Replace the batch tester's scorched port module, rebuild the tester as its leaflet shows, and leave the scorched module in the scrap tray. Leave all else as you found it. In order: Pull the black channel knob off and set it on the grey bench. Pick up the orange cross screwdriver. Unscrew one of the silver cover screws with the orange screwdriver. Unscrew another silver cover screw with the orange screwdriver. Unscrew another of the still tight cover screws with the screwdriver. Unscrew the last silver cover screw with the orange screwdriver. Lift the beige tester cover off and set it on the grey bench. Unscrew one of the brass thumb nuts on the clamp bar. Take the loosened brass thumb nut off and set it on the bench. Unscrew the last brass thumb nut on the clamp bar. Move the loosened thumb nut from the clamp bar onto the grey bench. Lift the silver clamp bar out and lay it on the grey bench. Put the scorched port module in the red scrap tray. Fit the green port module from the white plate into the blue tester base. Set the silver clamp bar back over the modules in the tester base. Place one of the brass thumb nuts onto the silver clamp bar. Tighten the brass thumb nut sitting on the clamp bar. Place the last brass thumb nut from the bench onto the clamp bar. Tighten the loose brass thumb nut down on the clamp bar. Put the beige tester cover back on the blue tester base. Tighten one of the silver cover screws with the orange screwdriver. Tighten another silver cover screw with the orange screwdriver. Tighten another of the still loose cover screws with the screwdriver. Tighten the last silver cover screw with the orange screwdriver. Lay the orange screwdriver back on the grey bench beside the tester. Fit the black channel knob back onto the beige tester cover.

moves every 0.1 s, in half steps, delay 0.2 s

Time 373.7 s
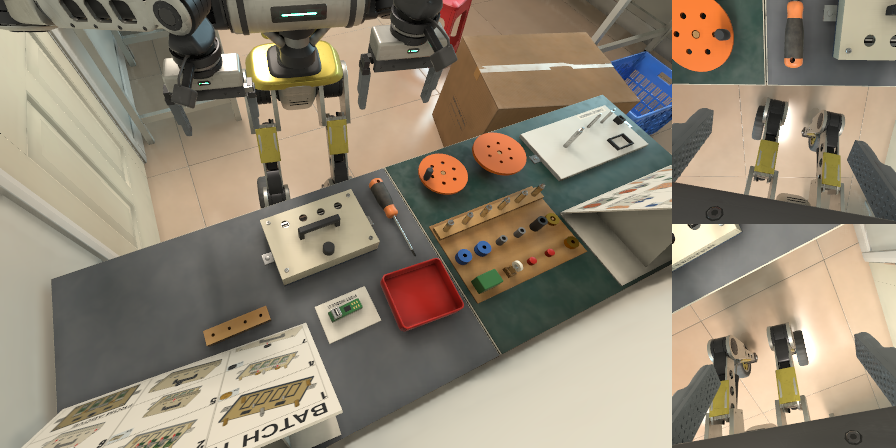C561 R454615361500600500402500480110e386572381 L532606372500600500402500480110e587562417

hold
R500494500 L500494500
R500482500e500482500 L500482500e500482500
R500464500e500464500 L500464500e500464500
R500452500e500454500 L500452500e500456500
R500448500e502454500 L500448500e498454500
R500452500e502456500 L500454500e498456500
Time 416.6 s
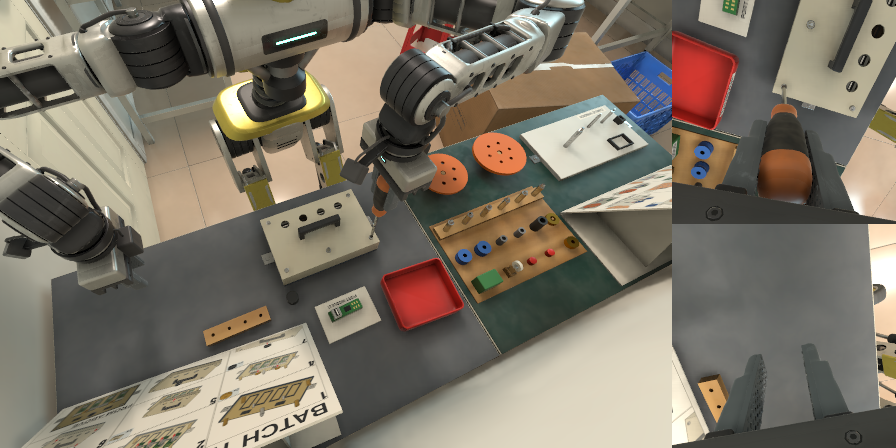C561 R424637297500600500460500592030e365586338 L526614325501600500442500582029e579568371

L500506498500378500500
L500506498500378500500
L500506498498378500500
L500506498498380500500e500484506
L500506498498380500500
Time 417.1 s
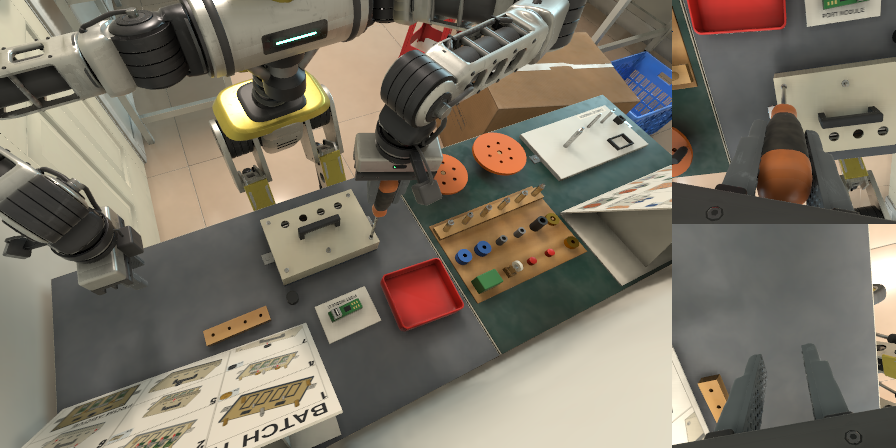C561 R424637297500600500460500592030e365586338 L526614324500600501401500484029e579564372

L500506498500378500500e496478506
L500506498500378500500
L500506498500380500500
L500504498498388500500
L500498500500428500500e496482506
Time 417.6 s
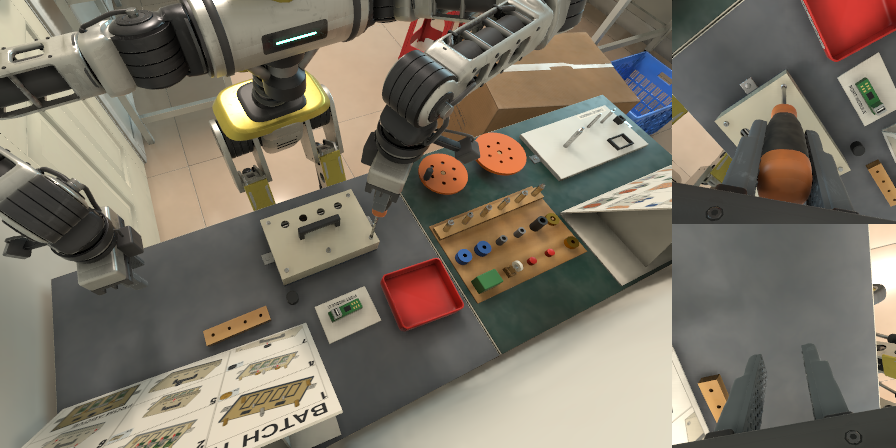C561 R424637297500600500460500592030e365586338 L525614324499600501471500404029e578559373

L500492500500472500500
hold
L500496500
hold
hold
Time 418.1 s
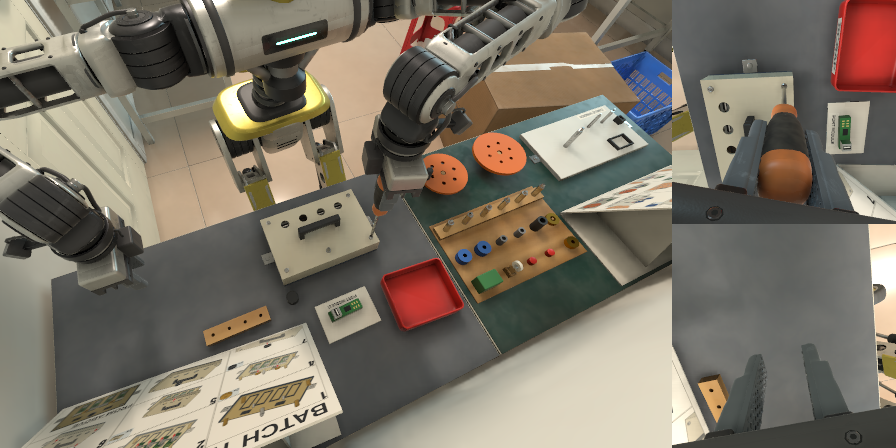C561 R424637297500600500460500592030e365586338 L526613324499600500514500401029e577555375

L500498500500550500500
L500498500500600500500
L500500500500616500500e504518494
L500500502500618500500
L500500502500620500500
L500502502500620500500
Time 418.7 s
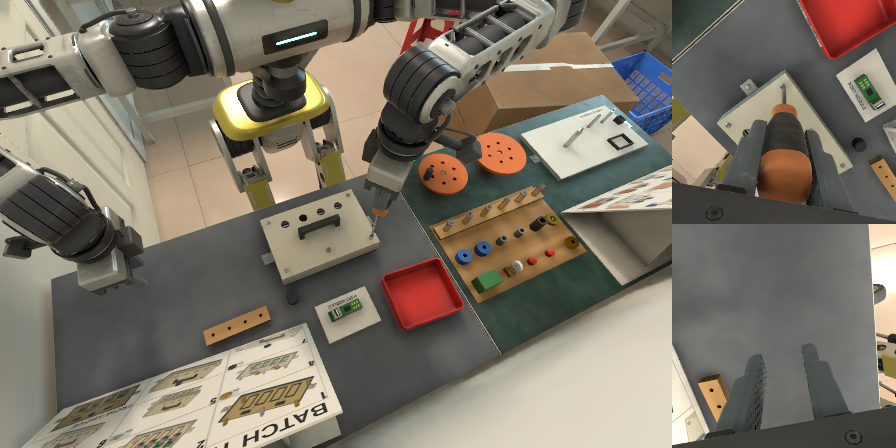C561 R424637297500600500460500592030e365586338 L526613324499600500447500415029e578559374

L500500500500618500500e502514496
L500500500500618500500
L500500500500618500500
L500500502500620500500
L502500502500620500500e502512498
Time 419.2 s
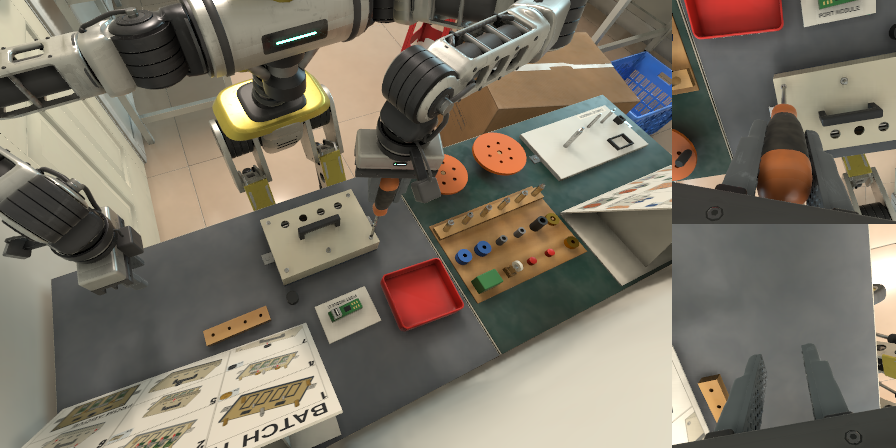C561 R424637297500600500460500592030e365585338 L526613324500600501401500510029e579564372

L502500500500618500500
L502498498500618500500
L500500498500620500500
L500500500500620500500e500510498
L500500500500618500500
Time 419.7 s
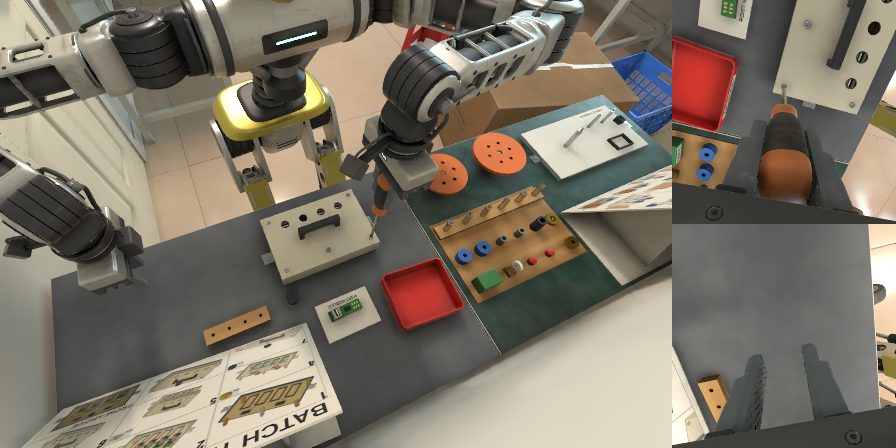C561 R424637297500600500460500592030e365586338 L526613324500600500466500594029e580569371

L502498500498618500500
L500500498500620500500e500508498
L500500498500620500500
L498500498500618500500e498502498
L500500500500618500500e502488504
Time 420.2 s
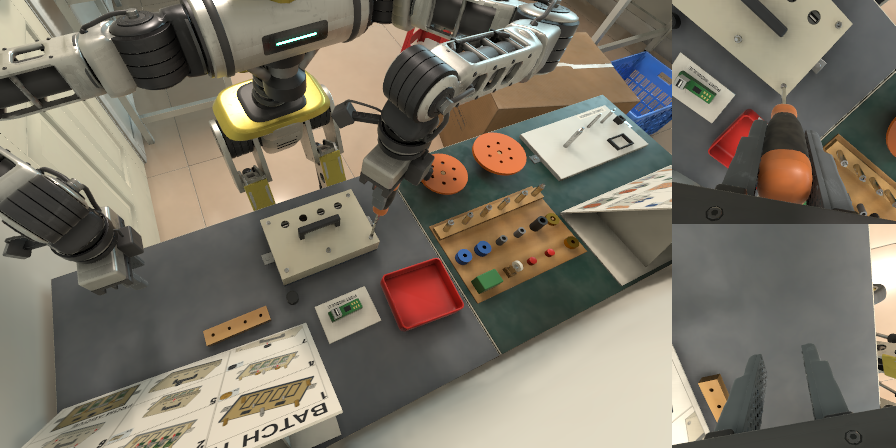C561 R424637297500600500460500592030e365586338 L526613324500600500570500571029e580572370

L500500500500610500500
L500506500500570500500
L500514500500518500500
L500510500500454500500
L502508500500404500500e502490504
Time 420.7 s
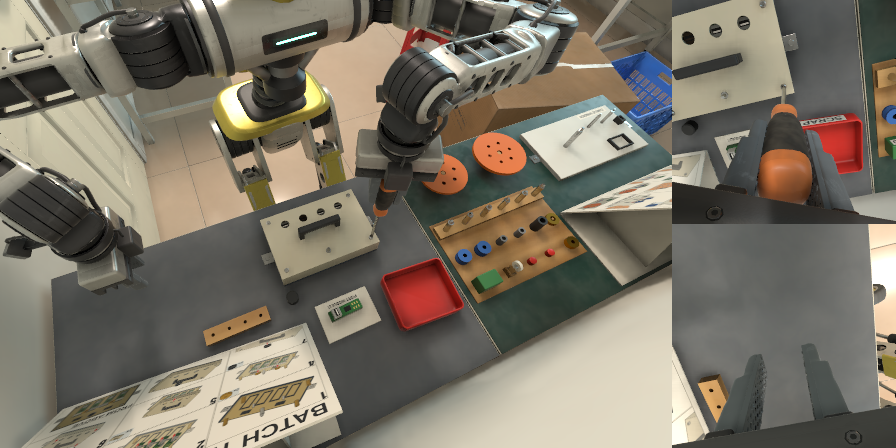C561 R424637297500600500460500592030e365586338 L526614324500600500600500494029e580572370

L502506500500384500500e500482504
L500506502500380500500
L500506502500380500500
L500506500500378500500
L500506500500378500500e500486504
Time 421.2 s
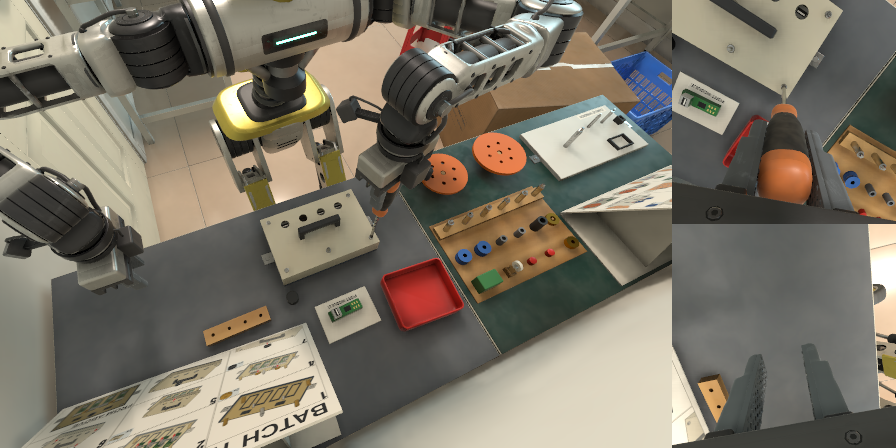C561 R424637297500600500460500592030e365585338 L526614324501600499567500574029e580570371

L500506500500380500500
L500506500500380500500e498482504
L498506500500378500500
L498506500500378500500
L498506500500378500500e498484504
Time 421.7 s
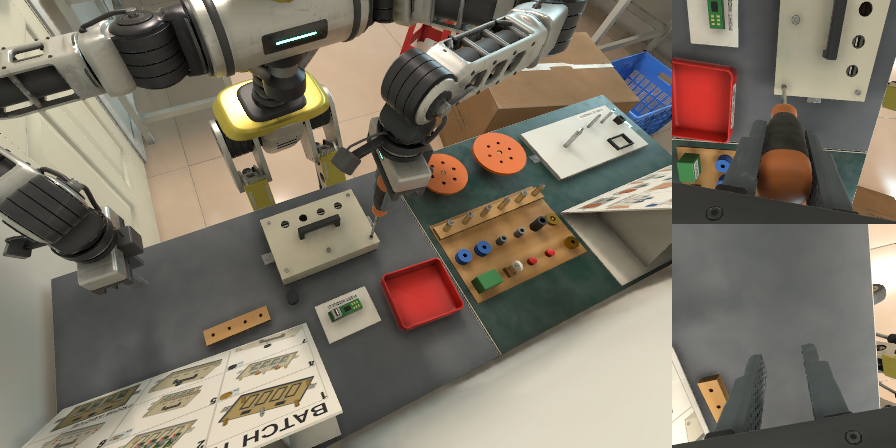C561 R424637297500600500460500592030e365586338 L526614324501600500463500593029e579566372

L500506500500378500500
L498506498500380500500
L498506498500380500500
L500506498498378500500
L500506500498378500500
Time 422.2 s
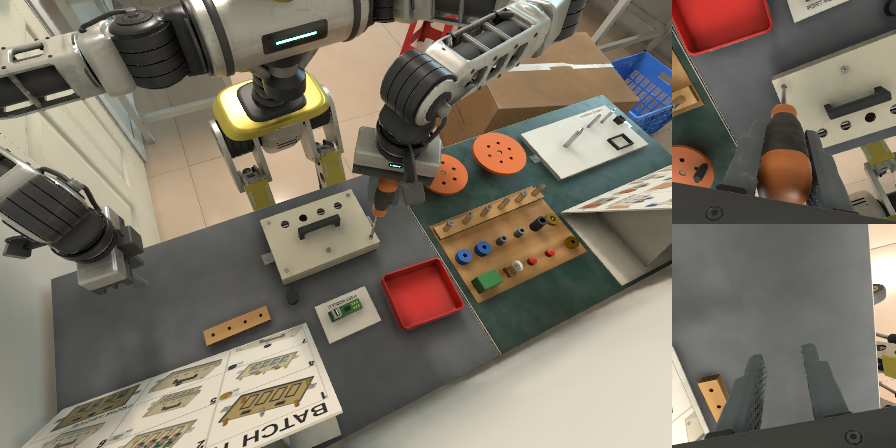C561 R424637297500600500460500592030e365585338 L526614324500600501400500507029e579562373

L500506498498378500500
L500506498500380500500e494478506
L500506498500380500500
L500506498500378500500
L502504498500386500500e493476508
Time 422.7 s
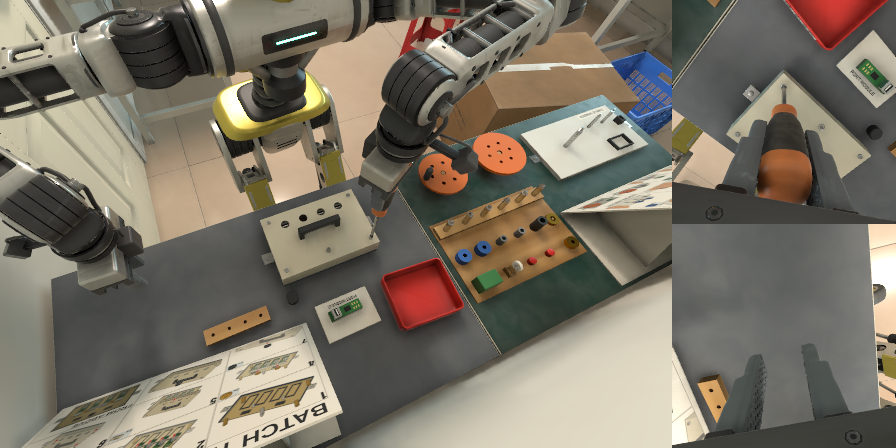C561 R424637297500600500460500592030e365586338 L525614324499600501450500413029e578557374

L502498498500428500500
L500492500498482500500
L500492500498544500500
L500494500500594500500
L500500500500614498500
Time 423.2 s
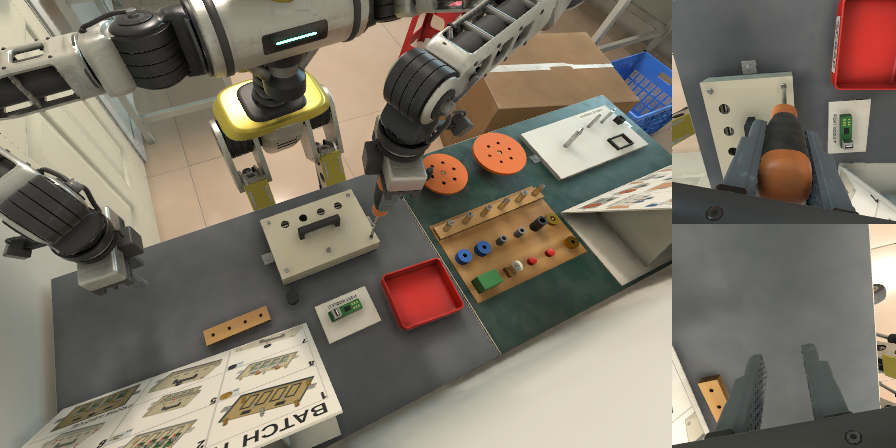C561 R424637297500600500460500592030e365586338 L526613324499600500506500400029e576553375

L500500502500618500500e504518494
L500500502500618500500
L500498502500618500500
L500500502500620500500e502512496
L500500500500620500500
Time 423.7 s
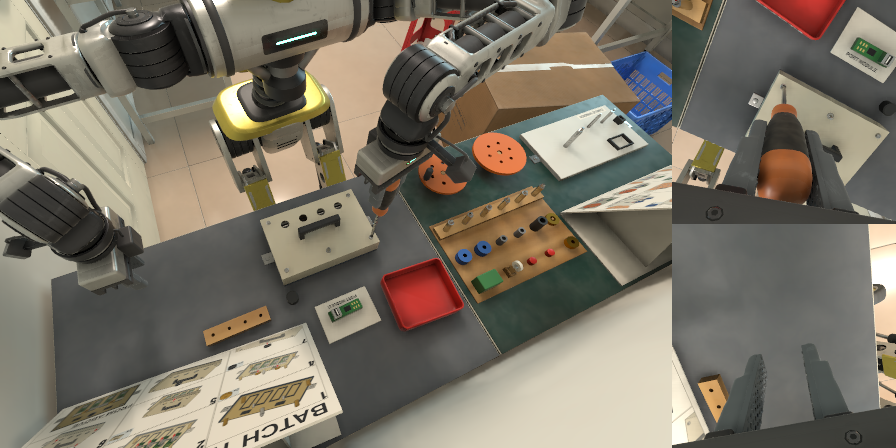C561 R424637297500600500460500592030e365586338 L526613324500600500416500446029e578558374

L500500500500618500500e500510496
L502500500500618498500
L502500500500620498500
L500500500500620500500
L500500500502618500500e502514496
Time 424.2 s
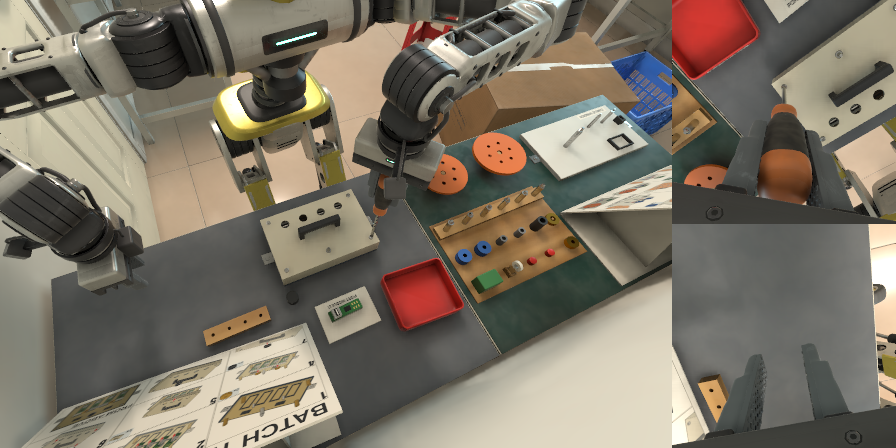C561 R424637297500600500460500592030e365586338 L526613324500600500415500553029e579562373

L502500500500618500500
L500500500500620500500
L500500500500620500500e502514498
L500500498500618500500
L500500498500618500500
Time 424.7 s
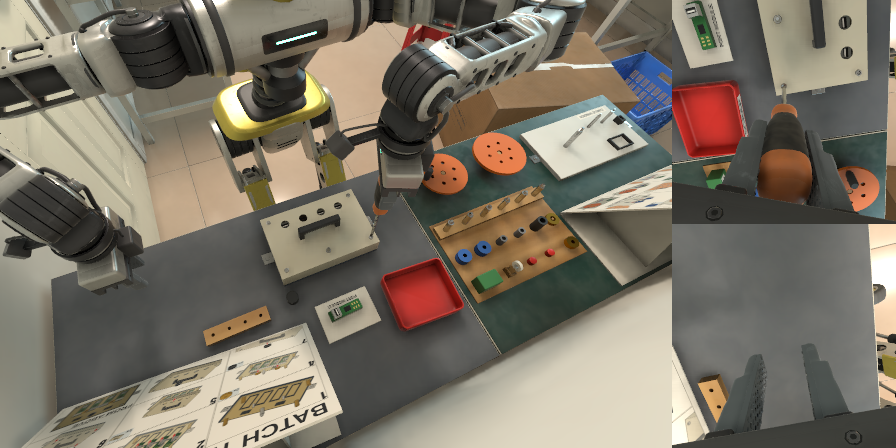C561 R424637297500600500460500592030e365585338 L526613324501600500511500599029e580568371

L500500498500618500500e502514498
L500500500500620500500
L500498500500620500500
L500500500500610500500e500508498
L500508498500568500500
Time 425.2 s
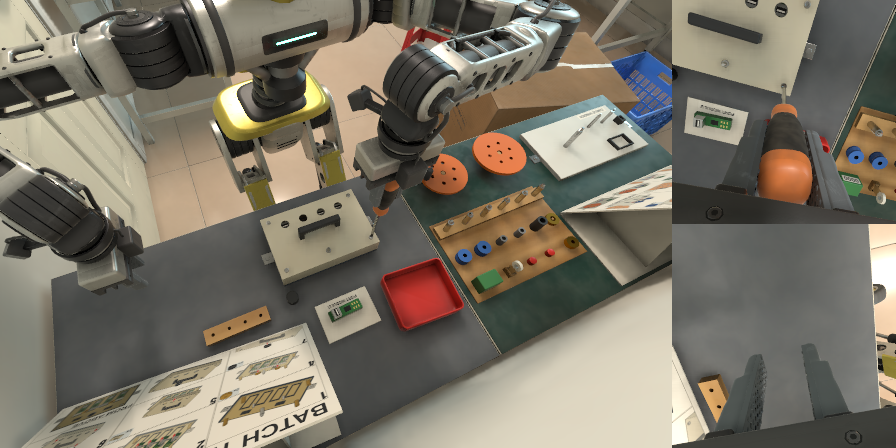C561 R424637297500600500460500592030e365586338 L526613324500600500594500534029e580571370

L500512500500526500500
L500510500
hold
hold
L500508500500450500500
L500508500500402500500
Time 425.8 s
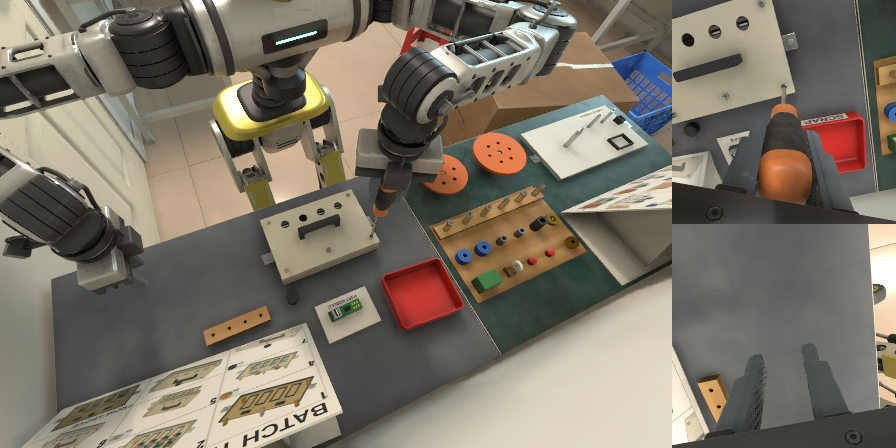C561 R424637297500600500460500592030e365585338 L526614324500600499600500492029e580573370

L500506500500384500500e502488504
L500506502500384500500
L500506502500384500500
L500506500500382500500e500486504
L500506500500382500500
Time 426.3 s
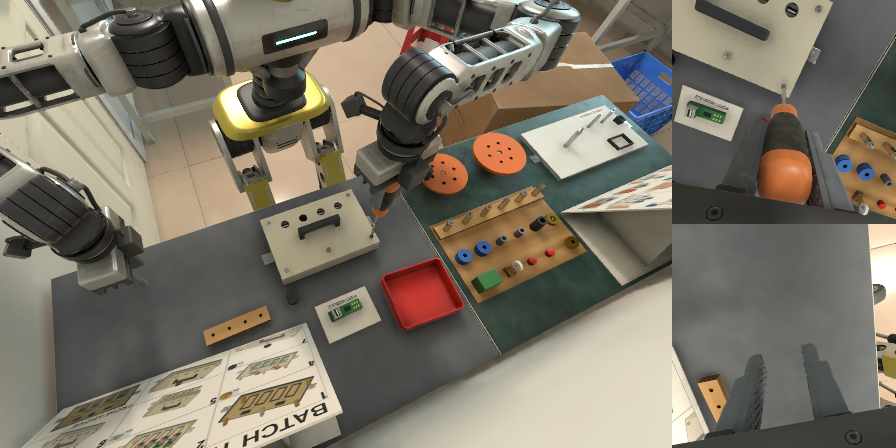C561 R424637297500600500460500592030e365585338 L526614324500600499576500565029e580571371

L500506500500382500500
L500506500500382500500
L498506500500384500500e500484504
L498506500500384500500
L498506500500382500500
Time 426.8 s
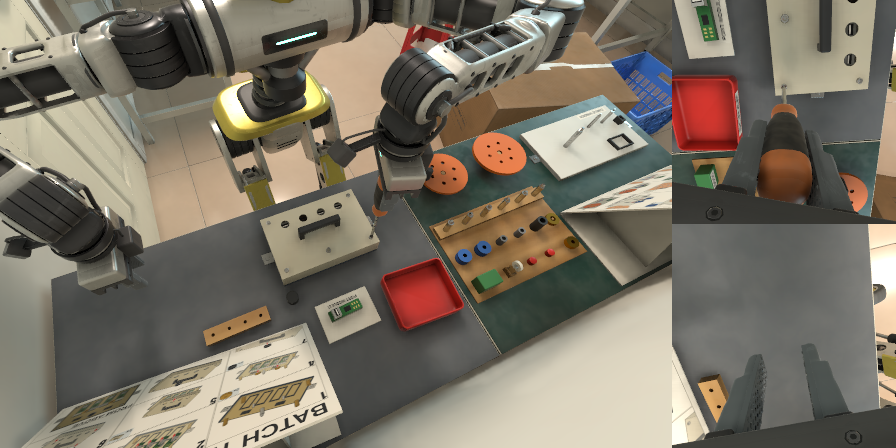C561 R424637297500600500460500592030e365586338 L526614324501600500478500598029e580568371

L498506500500382500500e500484506
L498506500498382500500
L498506500498382500500
L500506498500384500500e498482506
L500506498500384502500
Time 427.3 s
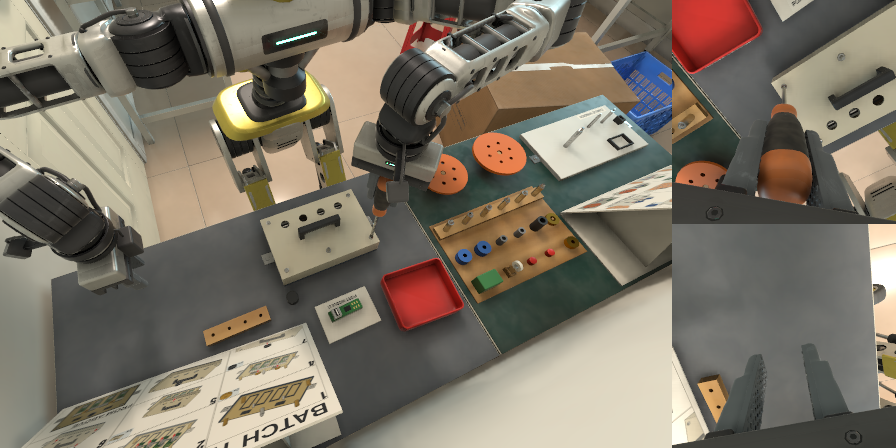C561 R424637297500600500460500592030e365586338 L526614325501600501404500527029e579563372

L500506498498382500500
L500506498500382500500e496480506
L500506498500382500500
L500506498500382500500
L500506498500384500500e493476508
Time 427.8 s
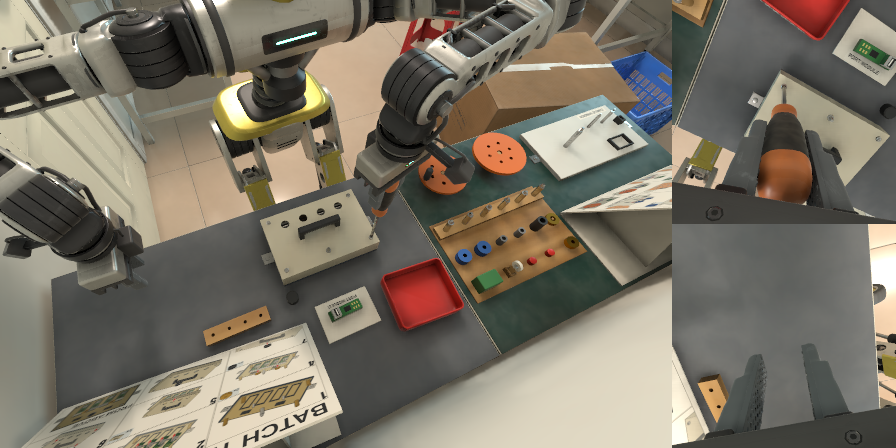C561 R424637297500600500460500592030e365586338 L525614324499600501431500427029e578558374

L502506498500384500500
L502506500500390498500
L502506500500430498500
hold
L502506500500494500500
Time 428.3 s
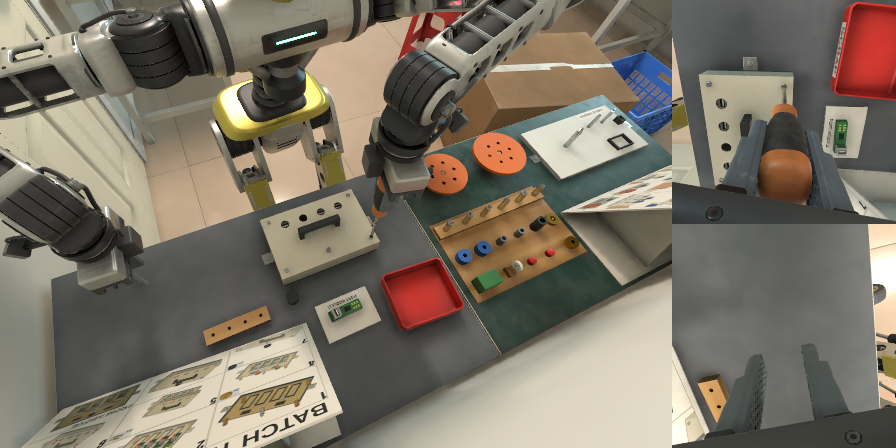C561 R424637297500600500460500592030e365586338 L526614324499600500530500405029e576552375

hold
hold
L500494500
L500484502500506498500
L497484508500540500500
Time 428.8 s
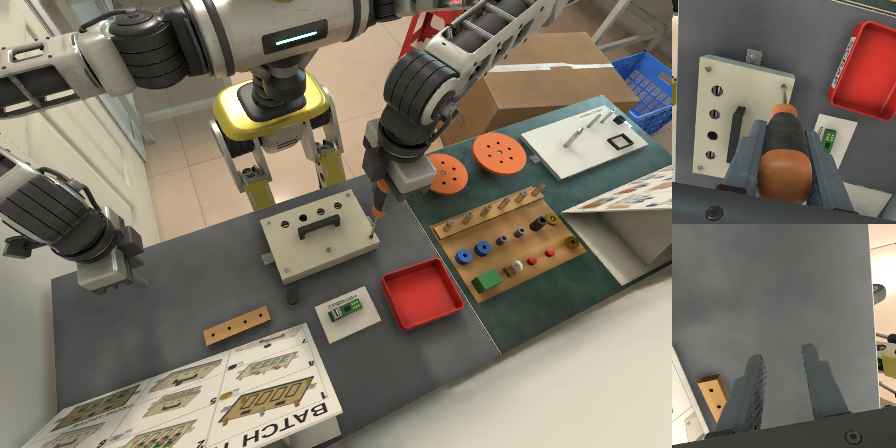C561 R424637297500600500460500592030e365586338 L526614324499600500540500409029e576551376

L493492516500576500500e508506503
L493498520500598500500e510512503
L491500521500608500500e512518501
L491500521500612500500e512520499
L493498522500612500500e510518499
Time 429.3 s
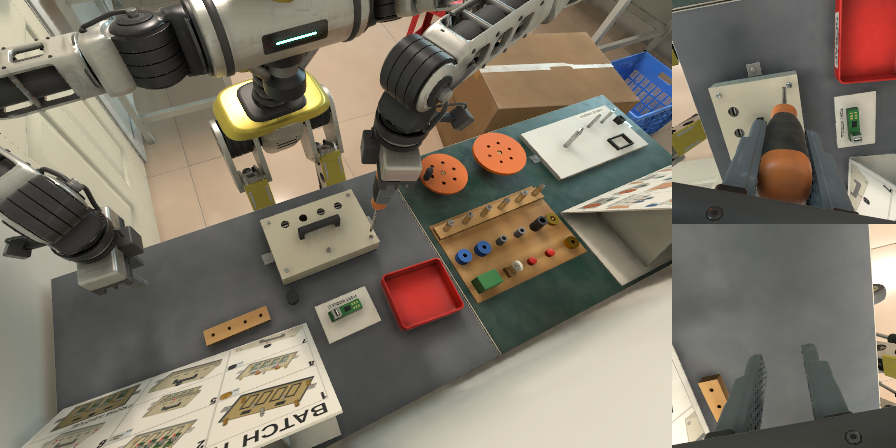C561 R424637297500600500460500592030e365586338 L525611327500600500492500400029e577552376

L490498523502612500500e510520499
L490498523502612500500e508520497
L491500521500612500500e506518496
L493500522500610500500e506520496
L493498522500612500500e506522496
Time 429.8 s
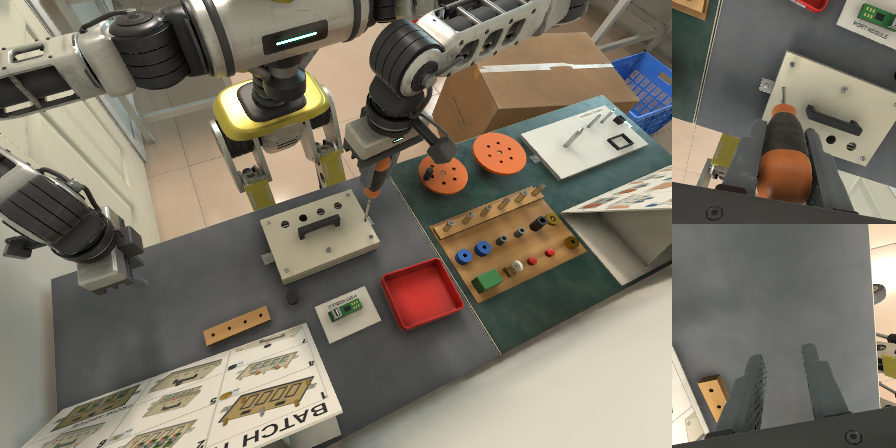C561 R424637297500600500460500592030e365586338 L522611333500600501409500458029e580558376

L491498521502612500500e504518496
L491500521500612500500e502516496
L491500521500612500500
L493498522500612500500
L491498521500612500500
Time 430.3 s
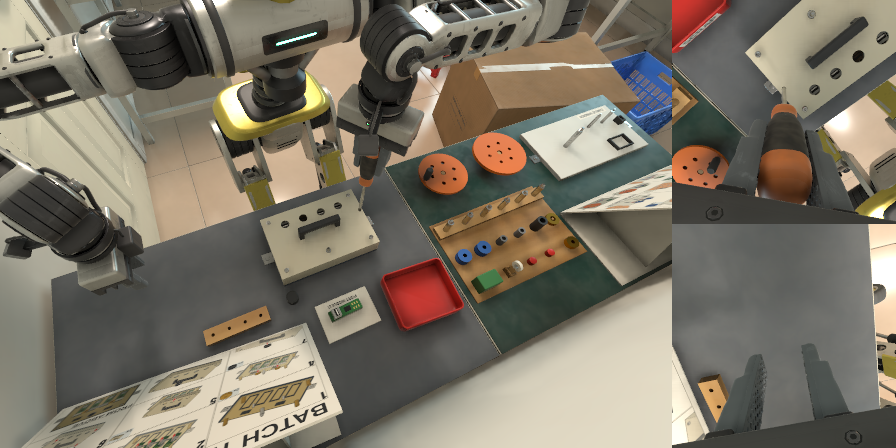C561 R424637297500600500460500592030e365586338 L520611339500600500418500558029e581563375

L491498521500612500500e500518494
L491500521500610500500e500512496
L490500523500610498500
L491498521500610500500e500500500
L493498520500606500500e500490504
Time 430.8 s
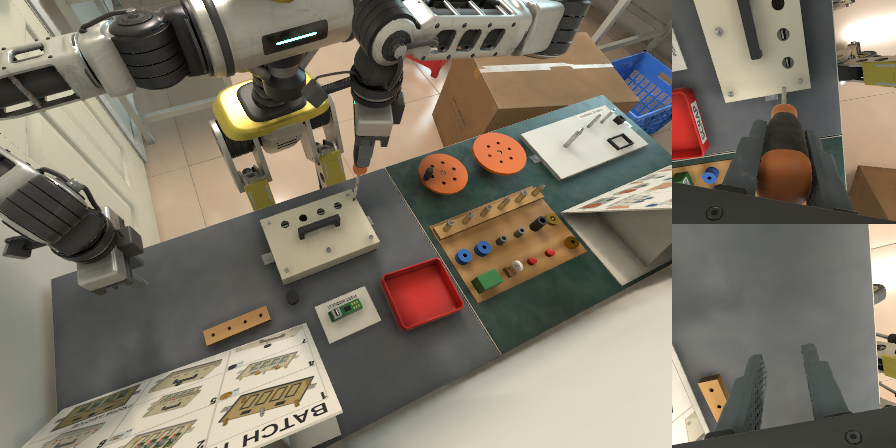C561 R424637297500600500460500592030e365586338 L517611345500600500509500600029e582568374

L493498518500594500500
L495500512500556500500
hold
L500500500502502500500
hold
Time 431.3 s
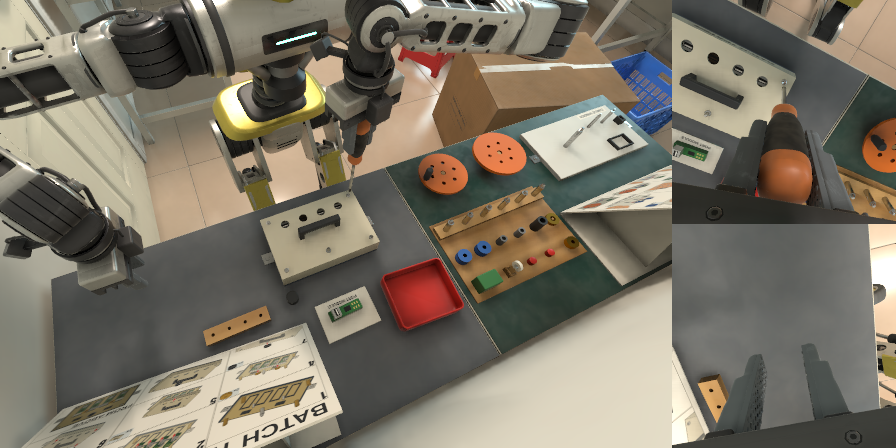C561 R424637297500600500460500592030e365586338 L515610349500600499581500559029e582569373

L500500500500500500500
L500500500500504500500
L498502500500528500500
L496506502500554500500e500498500
L496508502500566500500e500486504
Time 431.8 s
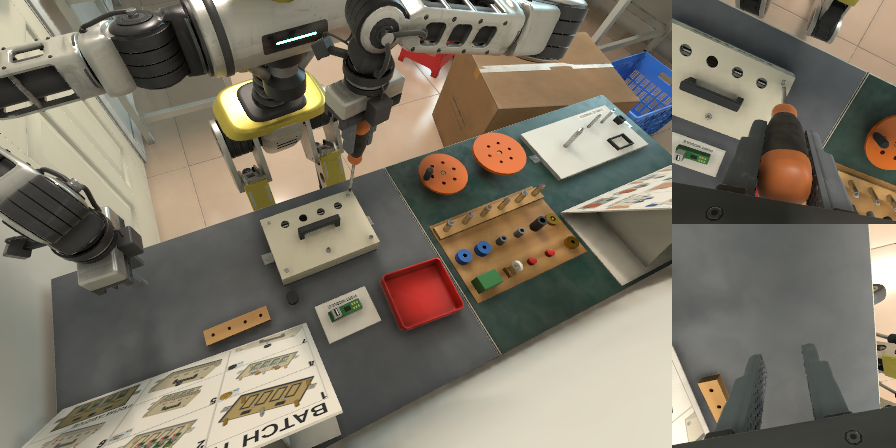C561 R424637297500600500460500592030e365586338 L515610349500600500582500557029e582569373

L498506500500564500500
L500512500500540500500
L500516500
L500516500
L500512500500492500500
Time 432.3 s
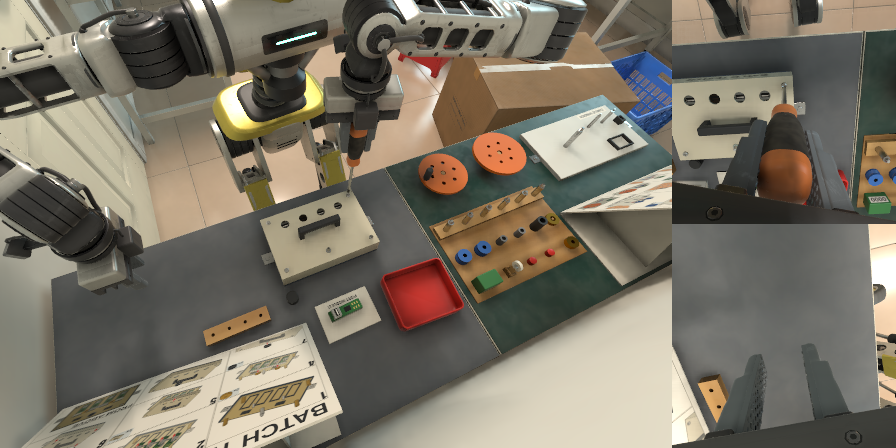C561 R424637297500600500460500592030e365586338 L515613350500600500599500510029e582570373

L500508500500452500500
L500506502500408500500
L500506502500386500500e501476508
L502506502500382500500
L500506502500382500500
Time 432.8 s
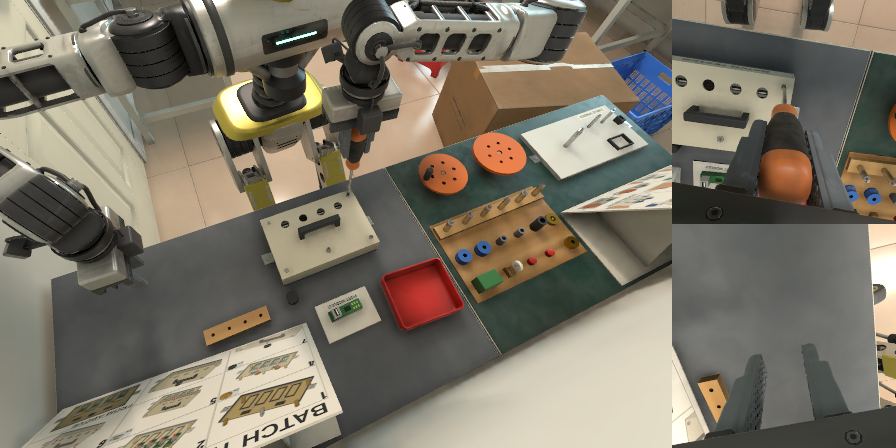C561 R424637297500600500460500592030e365585338 L515615350501600499590500543029e582569373

L500506500500384500500e501474510
L500506500500384500500
L500506502500382502500
L500506502500382500500
L498506500500382500500
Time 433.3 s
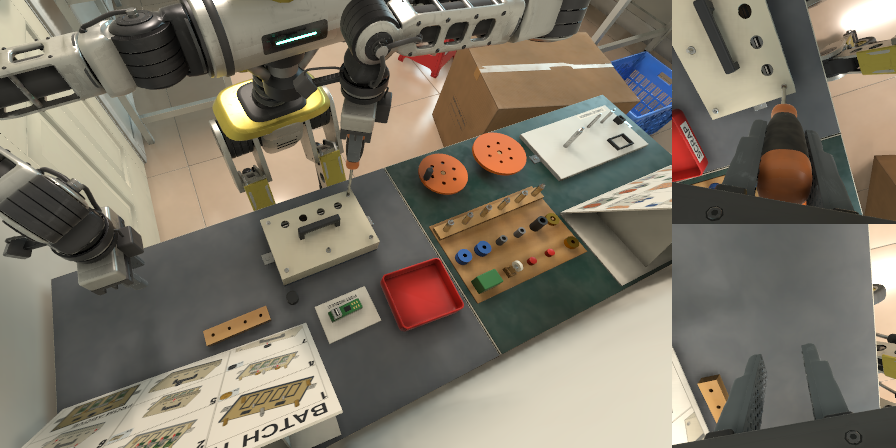C561 R424637297500600500460500592030e365586338 L515615350501600500504500600029e582562376

L498506500500382500500
L500506500500382500500
L500506500500382502500
L500506500500382500500
L498506500500382500500e491468511
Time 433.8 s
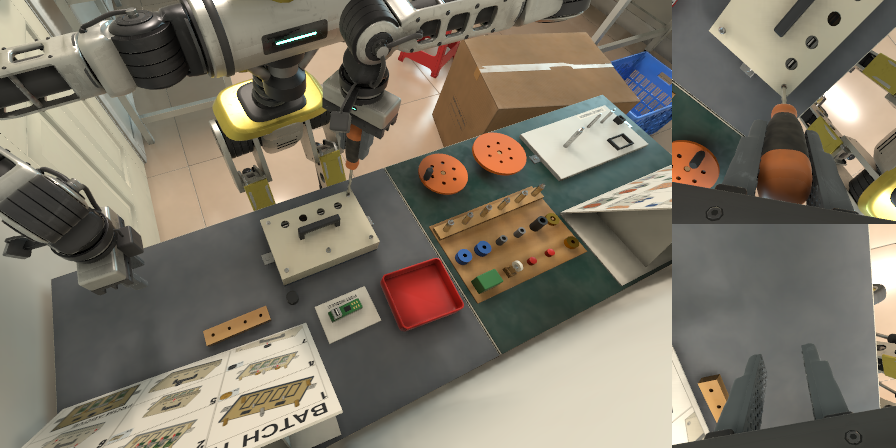C561 R424637297500600500460500592030e365586338 L514615350501600501413500549029e580556378

L498506500500382500500
L498506500500382500500
L498506500500384500500e487468513
L500506498500384500500
L500504498500390500500
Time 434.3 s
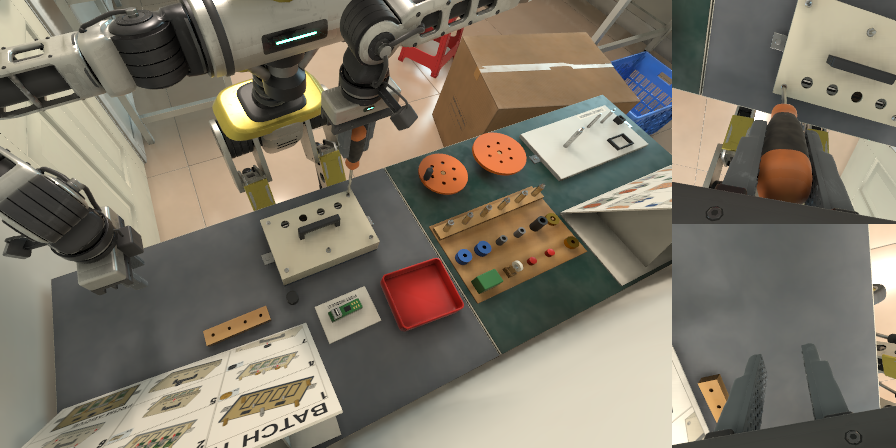C561 R424637297500600500460500592030e365585338 L514615350500600501416500445029e578548381

L500498500500430500500
L500492500500482500500
L500492500500544500500e504506498
L500496500500594500500e511522491
L500498502500614500500
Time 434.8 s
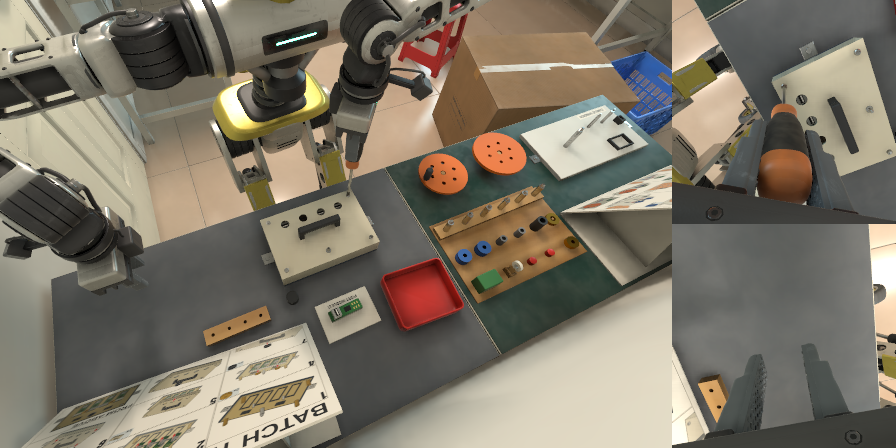C561 R424637297500600500460500592030e365586338 L514614350499600500473500404029e576542384

L500498502500618500500
L502500500500618500500e513534485
L502500500500618500500
L500500500500620500500
L500500500500620500500e507532486
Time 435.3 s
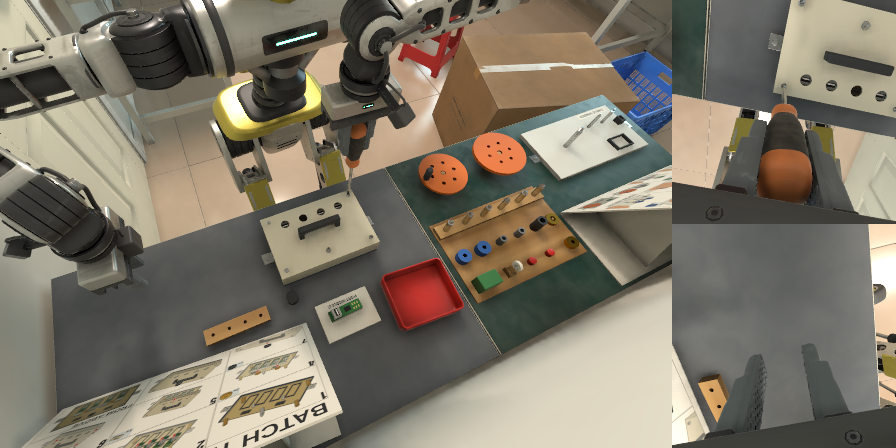C561 R424637297500600500460500592030e365586338 L514613350500600500404500472029e579550380

L502500500500618500500
L502500500500618500500e503524490
L502500500500618498500e500514494
L500500500500620498500
L500500498500620500500e501524490
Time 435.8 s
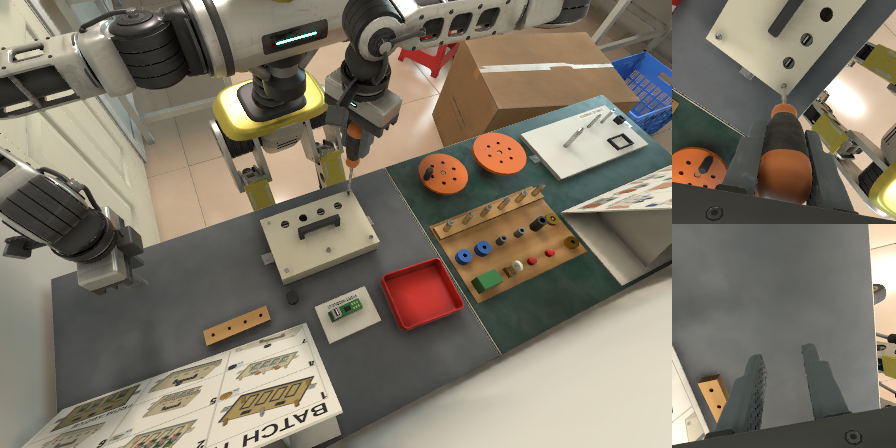C561 R424637297500600500460500592030e365585338 L515613350500600500433500574029e582559377

L500500498500618500500
L500500498500618500500
L500500500500620500500e501526492
L500500498500618500500
L498500500500618500500
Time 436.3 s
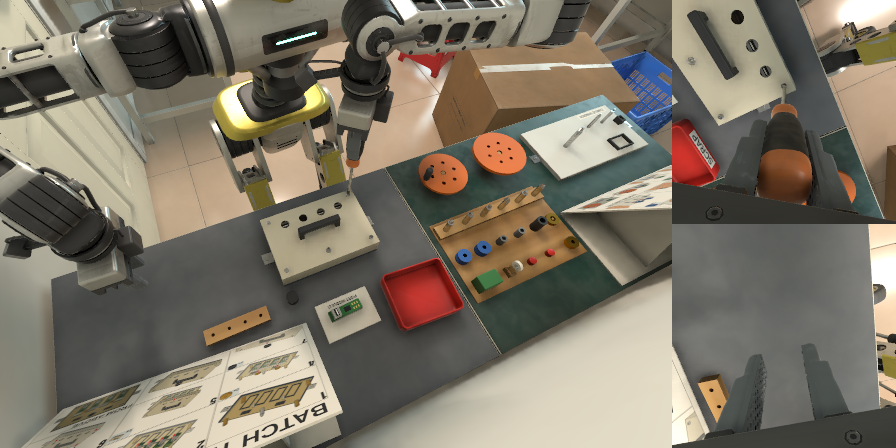C561 R424637297500600500460500592030e365586338 L515613350501600500537500593029e582565374

L498500500500620500500e499522492
L500500498500620500500
L500500500500618500500e500500500
L498502500500610500500e500492502
L498506500500570500500
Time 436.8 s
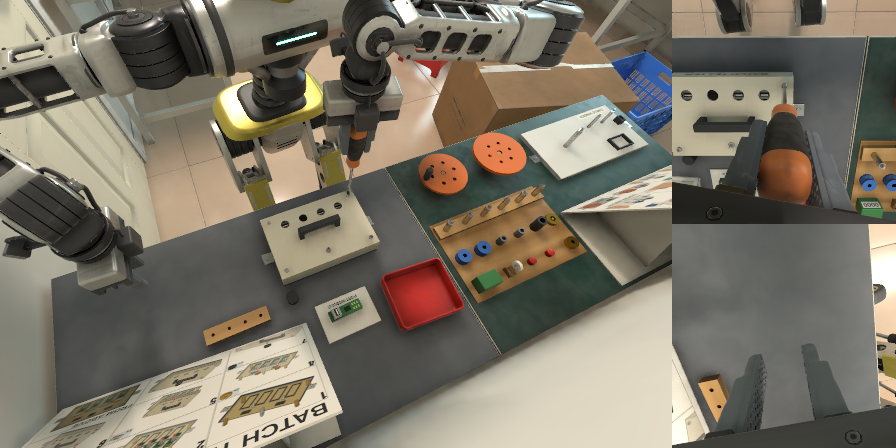C561 R424637297500600500460500592030e365586338 L515613350500600499600500507029e582572372

L500512500500518500500
L502510500500454500500
L502506500500404500500
L502506500500384500500
L500506500500380500500e499474508
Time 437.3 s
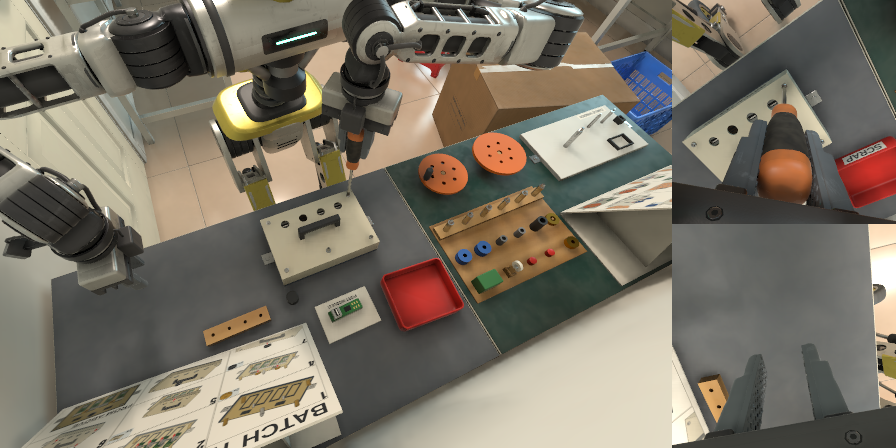C561 R424637297500600500460500592030e365585338 L514614350500600499595500469029e582571373

L500506502500378500500
L500506502500378500500
L502506502500380502500e499476510
L500506502500380502500
L500506502500378502500
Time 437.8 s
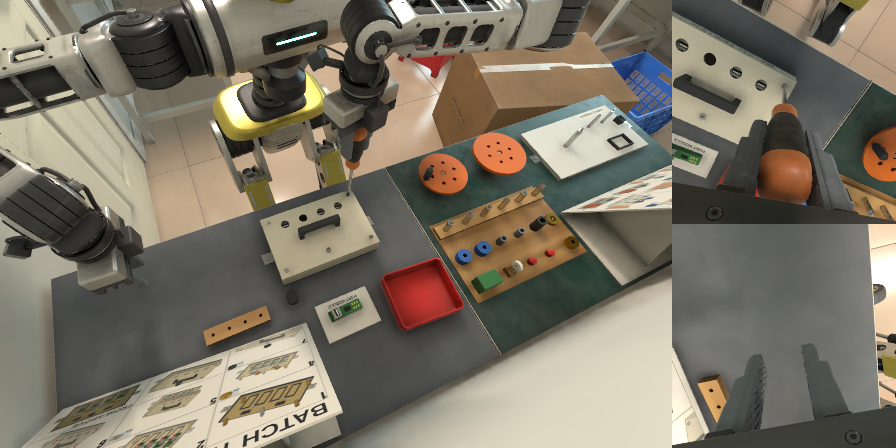C561 R424637297500600500460500592030e365586338 L515614350501600499571500571029e582565374

L498506500500378500500
L498506500500378500500
L498506502500378502500
L500506502500380502500
L498506500500380502500
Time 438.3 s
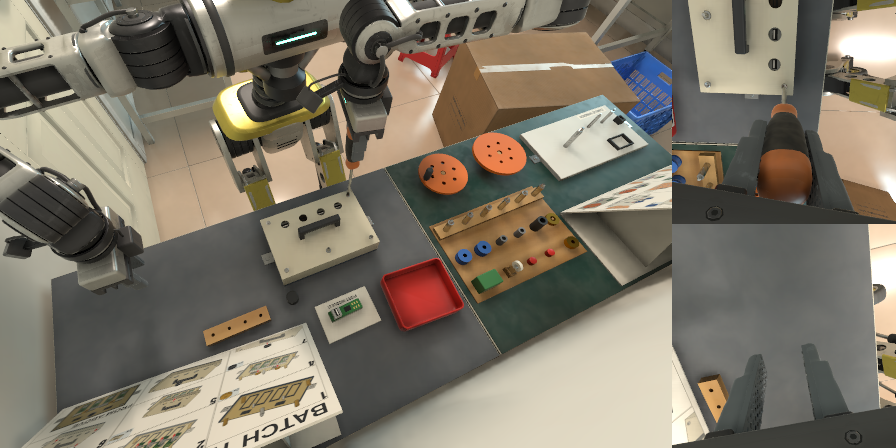C561 R424637297500600500460500592030e365586338 L515614350501600500467500594029e581558377

L498506500500378500500e491468511
L498506500500378500500
L498506500500378500500
L500506500500378500500e489466515
L500506498500380500500
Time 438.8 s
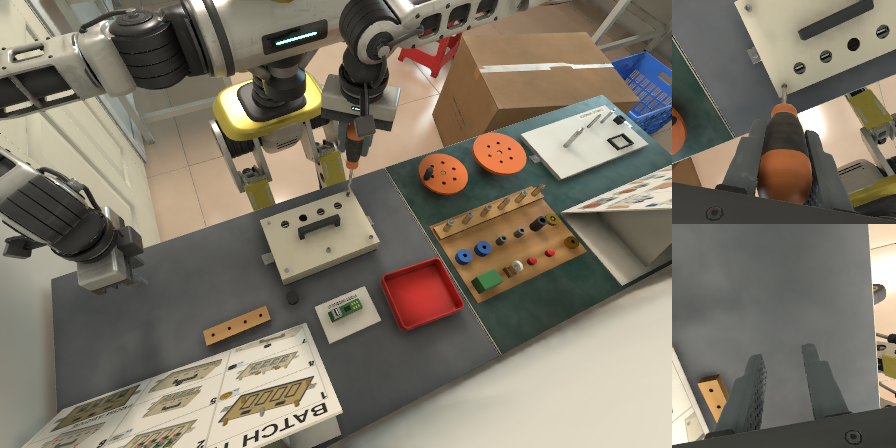C561 R424637297500600500460500592030e365586338 L514614350500600501401500512029e579551380

L500506500498380500500
L500506500498378500500e481460517
L500506498500386500500
L500506498500428500500
hold
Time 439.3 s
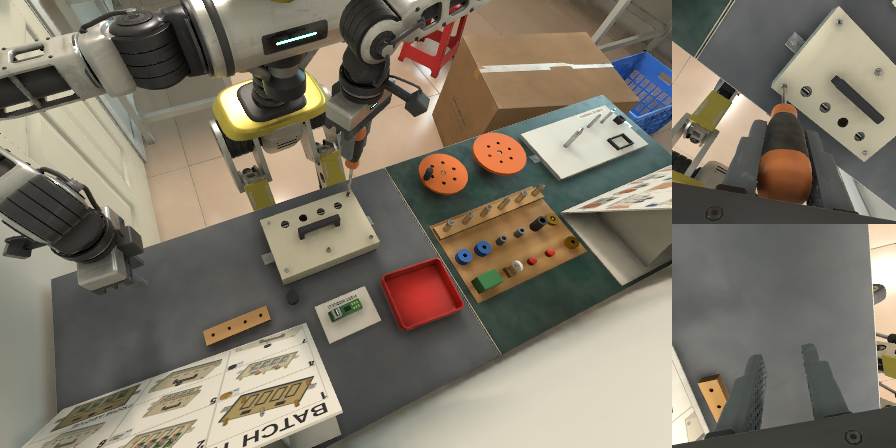C561 R424637297500600500460500592030e365586338 L514614350499600500446500416029e575541384

L500506500500494500500
hold
hold
L502498500
L502492500500508500500
